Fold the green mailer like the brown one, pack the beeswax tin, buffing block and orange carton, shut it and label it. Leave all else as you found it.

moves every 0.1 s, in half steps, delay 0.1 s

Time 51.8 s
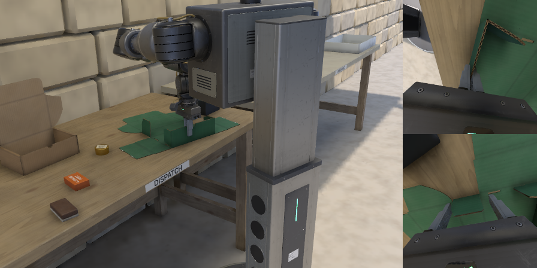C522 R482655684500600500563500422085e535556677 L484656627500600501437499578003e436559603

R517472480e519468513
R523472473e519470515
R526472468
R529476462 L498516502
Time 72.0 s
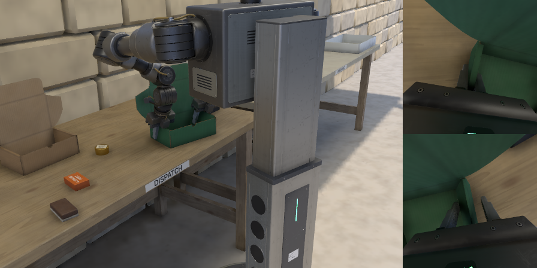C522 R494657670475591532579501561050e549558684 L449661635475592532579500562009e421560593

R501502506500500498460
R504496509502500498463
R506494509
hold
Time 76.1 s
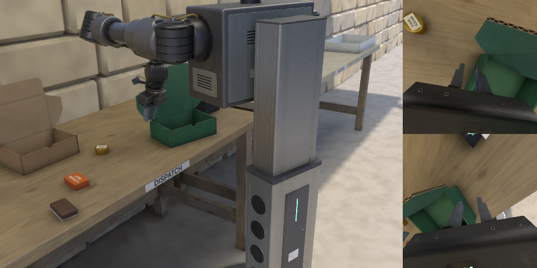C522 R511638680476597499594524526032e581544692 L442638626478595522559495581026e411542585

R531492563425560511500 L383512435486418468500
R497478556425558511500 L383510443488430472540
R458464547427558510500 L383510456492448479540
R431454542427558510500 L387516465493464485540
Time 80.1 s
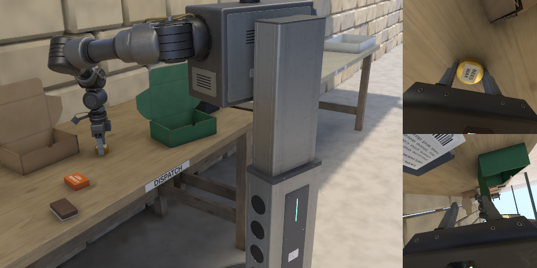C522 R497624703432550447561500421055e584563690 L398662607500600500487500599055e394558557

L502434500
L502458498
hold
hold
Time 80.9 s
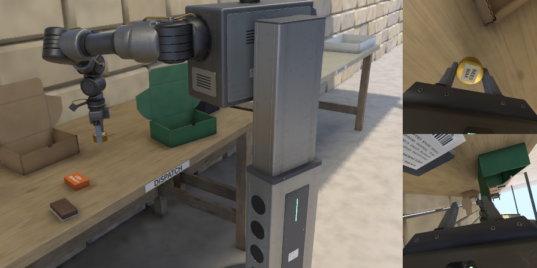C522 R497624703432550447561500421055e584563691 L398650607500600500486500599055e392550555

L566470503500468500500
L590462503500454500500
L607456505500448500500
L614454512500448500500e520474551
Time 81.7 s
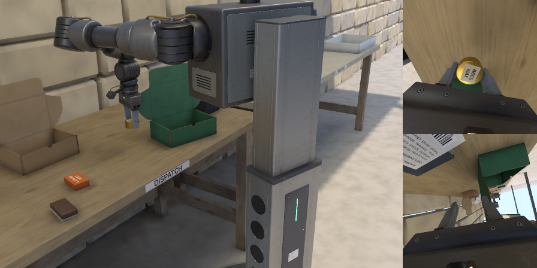C522 R497624703432550447561500421055e584564691 L433638613499600500441500581055e399544570

L602500576e580492598
L601500576e588484595
L601498576500500500500e590492586
L601496580e595502579
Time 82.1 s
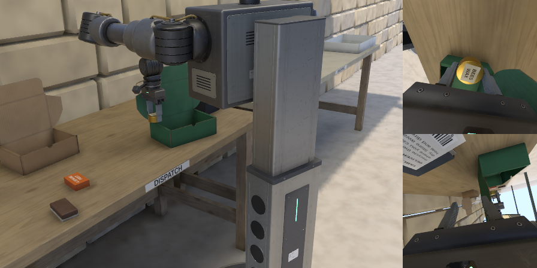C522 R497624703432550447561500421055e584564691 L453637628500600500439500579055e414542589

L601502576e600508572
L599502576
L596512573
L586528565
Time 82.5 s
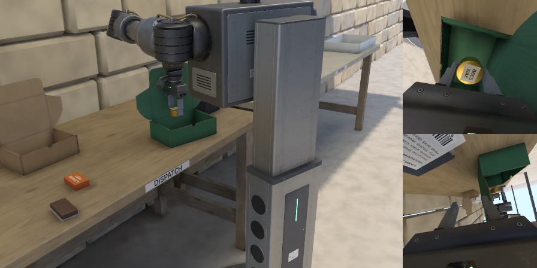C522 R497624703432550447561500421055e584563691 L473637644500600500439500579055e435543604

L567552550
L546572536
L522582518
L507580507
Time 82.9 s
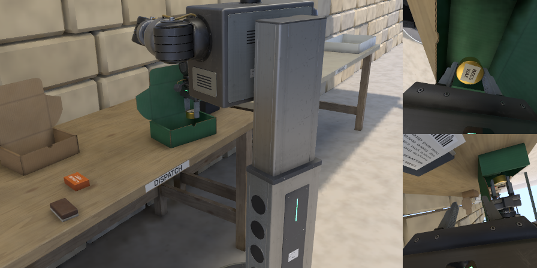C522 R498624703432550447561500421055e584563691 L488647654500600499439500579055e453552612

L498568500
L498552498
L498532498
L500518498
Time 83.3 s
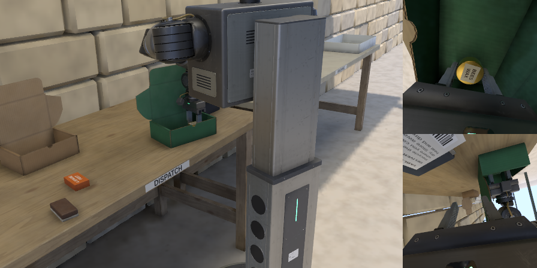C522 R497624703432550447561500421055e584563691 L489661655500600500439500579055e458562612

L500508500
hold
hold
hold
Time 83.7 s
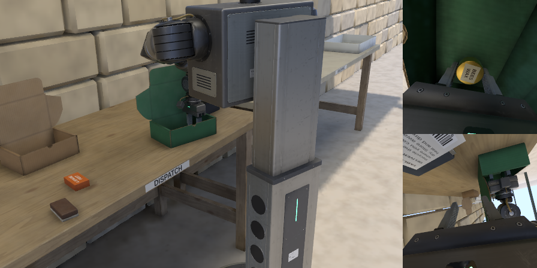C522 R497624703432550447561500421055e584563691 L489663655500600500439500579055e459564612

L500500500500500500513
hold
hold
L500500498
L500494498
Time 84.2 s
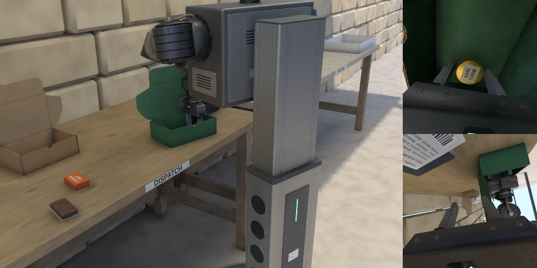C522 R497624703432550447561500421055e584563691 L489663656500600500439500579068e459564612

L500482498
L498460500
L498432500
L497412496
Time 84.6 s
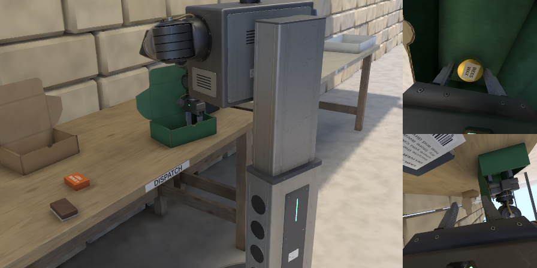C522 R497624703432550447561500421055e584563691 L489659655500600500439500579068e457561612

L494402489
L484414471500500500540e453432491
Re500500502 L467442447500500500540e439436479
L452472422498498500540e419458469
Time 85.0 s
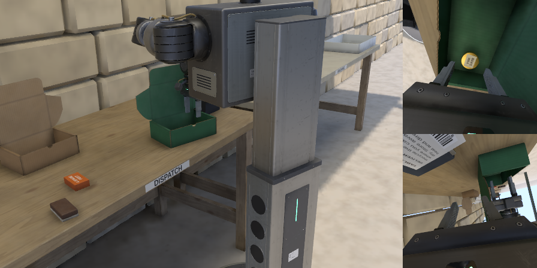C522 R498624703432550447561500421055e584563691 L488641653500600501439499579068e450548611

L440496404498498500536e406486457
L436508392e400502448
L434512391e403502444
L433512389498498498500e406504437
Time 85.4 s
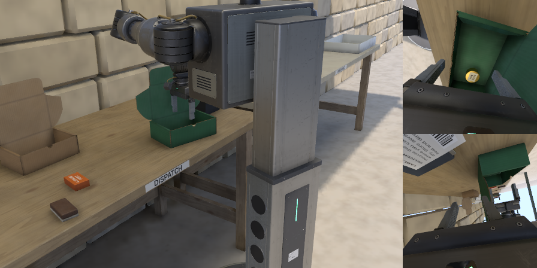C522 R497624703432550447561500421055e585564691 L477638635500600501438499579110e433543603

L436512390e416506433
L435512386e416508427
L435512388e422508424
L434512391500498500500e425506417
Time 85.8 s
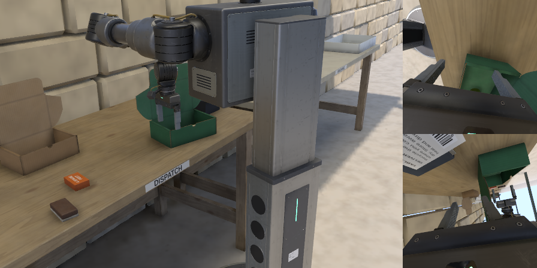C522 R497624703432550447561500421055e584563691 L463641613500600500438500578110e415544589

L434510393
L433510389
L436510390
L436512390498498500500
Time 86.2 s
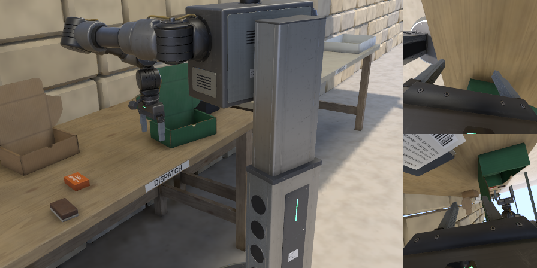C522 R497624703432550447561500421055e584563691 L450643591500600501437499578110e400546570

L436512390
L436510392
L434510391
L434510391
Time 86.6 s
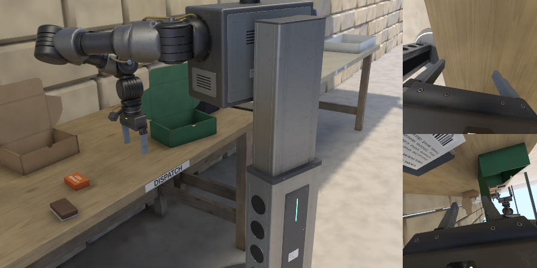C522 R497624703432550447561500421055e584563691 L435645566500600500436500577110e387549535

L436512390500498500500
L436512390
L436510390
L434510391498498502500
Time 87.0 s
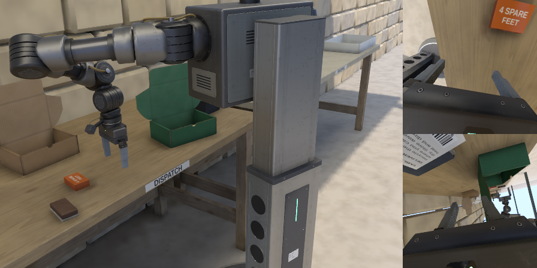C522 R497624703432550447561500421055e584563691 L422648544501600501436500577110e389550497

L434510391
L434510391
L434510391500498500500
L436510394
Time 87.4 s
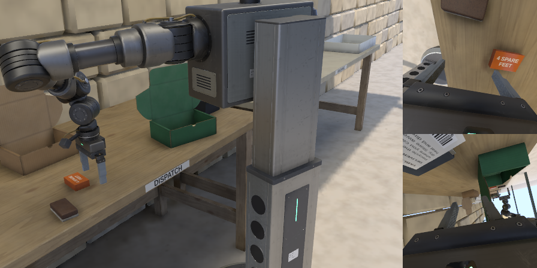C522 R497624703432550447561500421055e584563691 L411649525500600500435500576110e399549473

L439510398e571500413
L449508414
L464506440
L479504463
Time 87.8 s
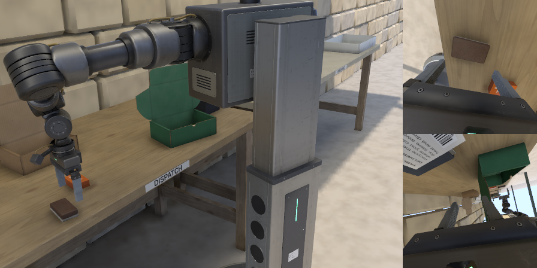C522 R497624703432550447561500421055e584563691 L399651504500600500434500575110e413549455

hold
L497500496
hold
hold
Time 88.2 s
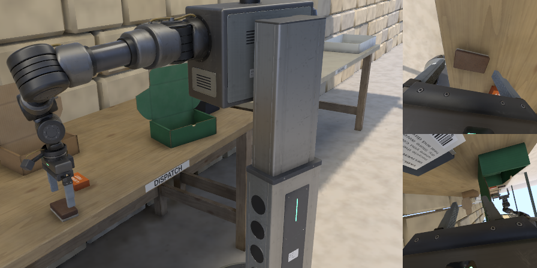C522 R497624703432550447561500421055e584563691 L396652500500600500434500575110e415549453

hold
L498512500500498500500
L496528501
L496544501
L498552500
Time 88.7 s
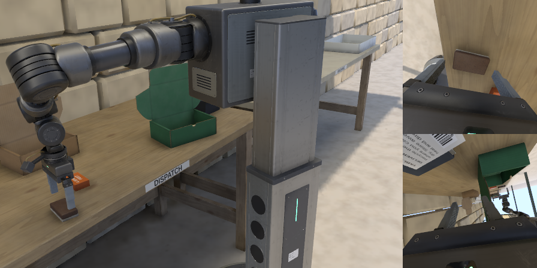C522 R497624703432550447561500421055e584563691 L395654500500600500434500575110e414549454

L498544498
L500530498e480498522
L500514500e488494513
hold
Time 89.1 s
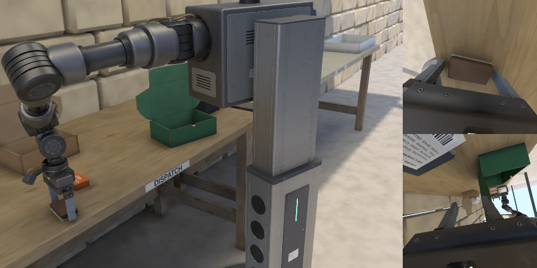C522 R497624703432550447561500421055e584563691 L395663500500600500434500575110e409549459

hold
L500500500500500500475
hold
hold
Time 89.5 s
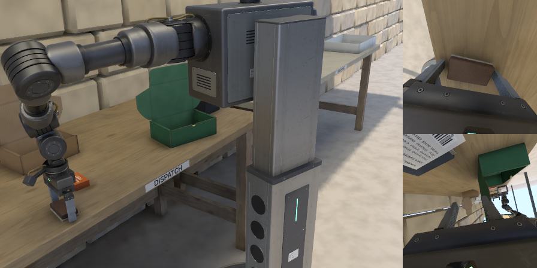C522 R497624703432550447561500421055e584563691 L395664500500600500434500575102e408549460

hold
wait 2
L500496500500500500494
L500472500
L502448500
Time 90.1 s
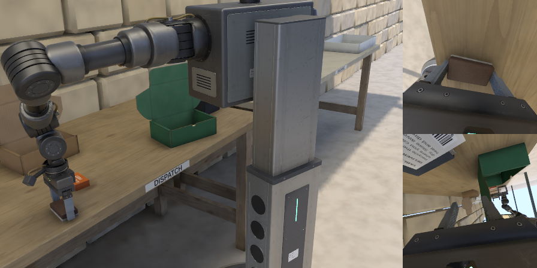C522 R497624703432550447561500421055e584563691 L395663500500600500434500575090e408549460

L502434500
R502498500 L502434500
L500458500
hold
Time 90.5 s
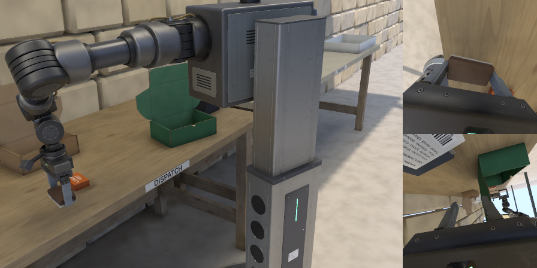C522 R498624703432550447561500421055e584563691 L395651500500600500434500575090e414547454

hold
L500500500
hold
L504498507500500500507
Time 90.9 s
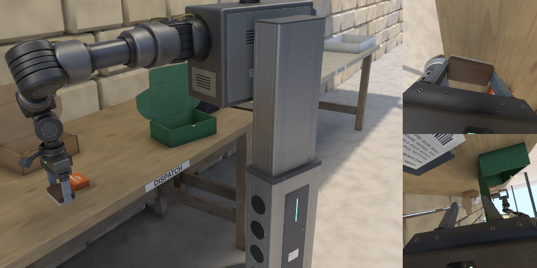C522 R497624703432550447561500421055e584563691 L395650500500600500434500575090e414546453

L511496524
L520494551
L530492580
L538490601500502500500
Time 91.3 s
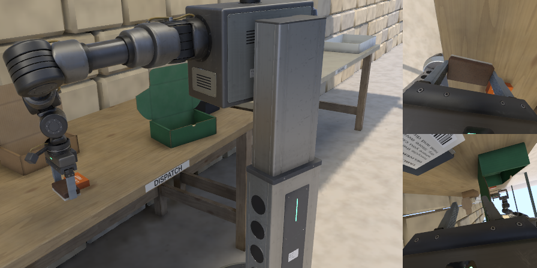C522 R497623703432550447561500421055e584563691 L398649506500600500434500575090e412547456

L545486614
L547486617500502500500
L548486619500502500500
L548486619e437510637
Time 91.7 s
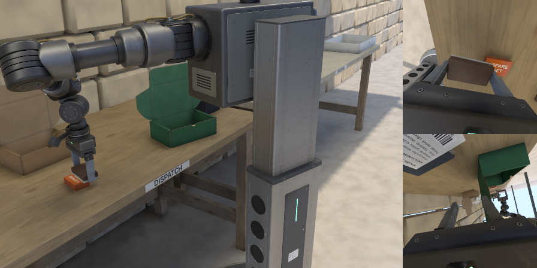C522 R497624703432550447561500421055e584563691 L408647532500600500435500576090e396550480

L545486617500502500500e447504645
L545486617e459502653
L547486617500502498500e473502652
L547488617502502498500e487496651
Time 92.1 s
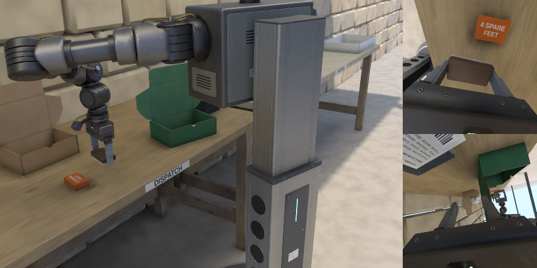C522 R497623703432550447561500421055e584563691 L416644553500600500436500577090e388550502

L548486619502502500500e497494649
L547486615e509480649
L547486617500502500500e521472649
L545486617500504500500
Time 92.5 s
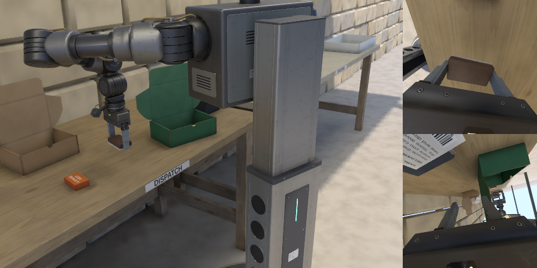C522 R497624703432550447561500421055e584563691 L425642577500600500437500577090e387549533

L547486617
L547486615
L547486617502502500500
L553488612e555488603
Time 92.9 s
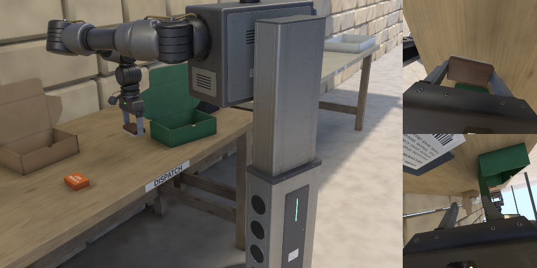C522 R497624703432550447561500421055e584563691 L435639601500600500438500578090e394546560

L562490606e563478602
L572492598e577474603
L585494589e584486598
L591496582e584498587
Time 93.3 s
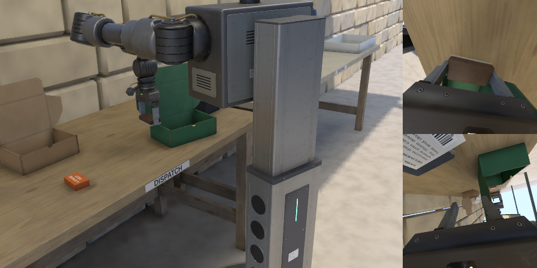C522 R497624703432550447561500421055e585564691 L450637624500600500438500579090e411541586

L597498581
L594508575
L590520572
L575540561
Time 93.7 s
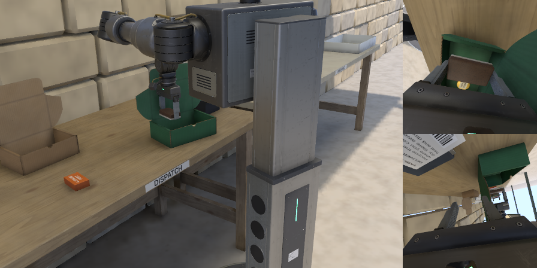C522 R497624703432550447561500421055e584563691 L467638638500600500438500579090e425543598

L556564544
L534578526
L515582513
L503572504
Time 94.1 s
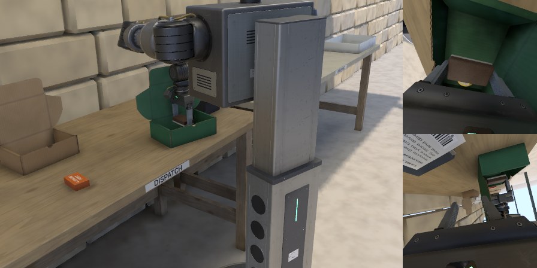C522 R498624703432550447561500421055e584563691 L477651646500600500438500579090e440553606

L498560498
L500542498
L500526498
L500512500
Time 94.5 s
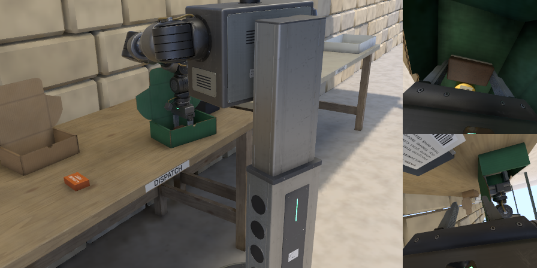C522 R497624703432550447561500421055e584563691 L477662646500600500438500579090e443562606

hold
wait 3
L500500500500500500513
hold
hold
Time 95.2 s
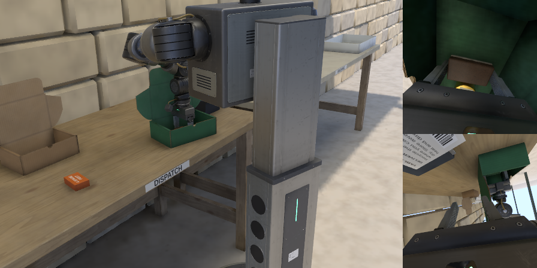C522 R497624703432550447561500421055e584563691 L477663646500600500438500579094e443563606

hold
L500498498
L500488498
L498470500
